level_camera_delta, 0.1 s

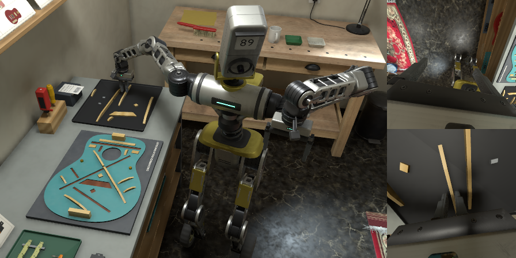R -354 1136 1712, 0 100 0, -98 0 18, 17. L 300 756 821, 0 100 0, -92 0 39, 110. Base. Camera 1181, 2 64 77, 100 -3 0

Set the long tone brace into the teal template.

R500515501500500500500 L500500500
